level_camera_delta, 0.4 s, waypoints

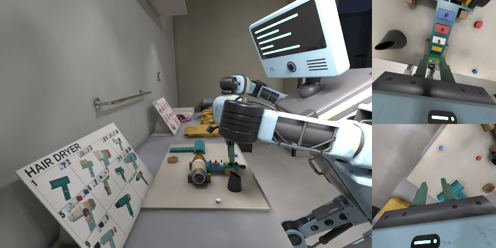R 219 242 994, -1 100 0, -63 -1 -78, 35. L 178 335 748, 5 100 -3, 8 3 100, 29. Base. Camera 424, -1 23 97, 100 5 0

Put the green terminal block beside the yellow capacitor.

R500500500500500500500 L499509500501499500495 B500500500
